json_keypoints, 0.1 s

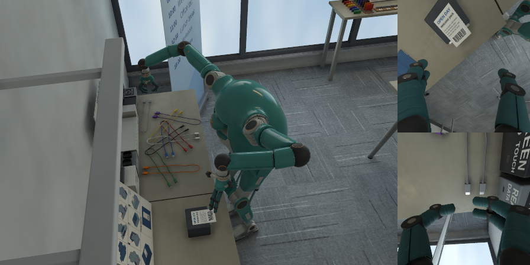R 359 -693 840, -5 -6 -100, 93 -36 -3, 28, tips 0 -23 129, 12 22 131, -12 22 131. L 331 423 995, 1 1 -100, -86 -51 -1, 126, tips 0 75 145, 12 -74 147, -12 -74 147. Base. Camera 741 1295 2312, -25 -68 -69, -92 38 -5
{"right": {"points": [365.2, -685.7, 960.1, 336.4, -684.5, 841.1, 381.6, -701.9, 839.8], "thumb": [0.0, -23.1, 129.3], "index": [11.5, 22.5, 130.7], "middle": [-11.5, 22.5, 130.7]}, "left": {"points": [330.2, 421.9, 1114.9, 268.4, 385.6, 994.1, 394.3, 459.7, 995.8], "thumb": [0.0, 75.1, 145.4], "index": [11.5, -74.1, 146.5], "middle": [-11.5, -74.1, 146.5]}, "base": [0.0, 0.0, 0.000]}

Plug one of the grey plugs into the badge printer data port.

{"right": {"points": [364.1, -685.7, 929.1, 335.5, -684.8, 810.1, 380.5, -702.1, 808.9], "thumb": [0.0, -22.6, 129.2], "index": [11.5, 21.5, 131.1], "middle": [-11.5, 21.5, 131.1]}, "left": {"points": [330.3, 421.8, 1114.8, 268.5, 385.5, 994.0, 394.4, 459.7, 995.6]}, "base": [-0.1, 0.0, 0.000]}
